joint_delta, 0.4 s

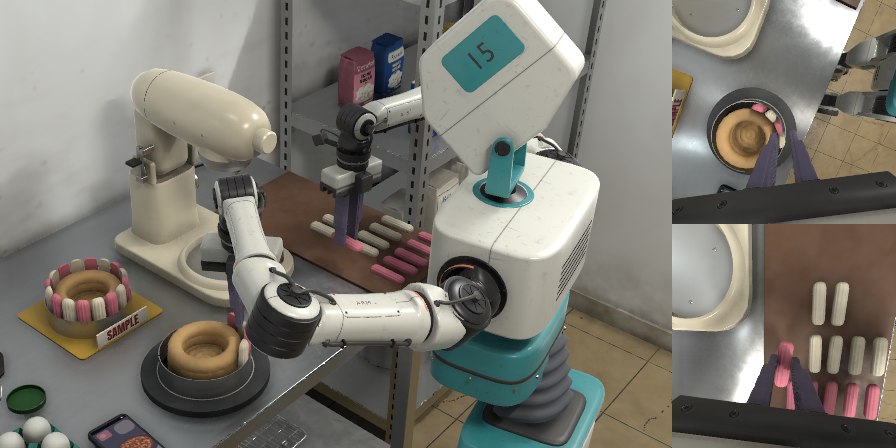R joints 99 41 -91 109 -81 89 -94, 428 -143 71, 1 6 -100, -30 -95 -6, 24. L joints 125 58 -112 110 -66 89 -21, 408 260 133, -2 -9 -100, -94 -34 5, 20. Torso joints 349. Camera -344 1414 1204, 38 -75 -54, -88 -47 3

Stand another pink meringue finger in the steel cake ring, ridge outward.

R486493543546521358866499 L478509517449656420756500
